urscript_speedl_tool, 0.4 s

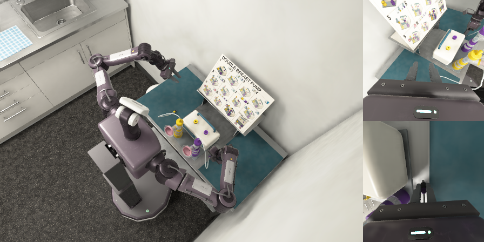R 302 1525 499, -22 94 26, 66 34 -67, 13. L 67 1245 899, 68 72 -14, -32 12 -94, 29. Base. Camera 1553, 6 90 44, 100 -7 0

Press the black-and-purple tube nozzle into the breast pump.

speedl(in_tool([0.004, -0.020, -0.126, 0.04, -0.15, 0.32]), a=5) # right
rq_move(239) # right
speedl(in_tool([-0.049, 0.041, 0.041, 0.01, -0.05, -0.59]), a=5) # left
rq_move(165) # left
set_base([0.000, 0.000, 0.000])
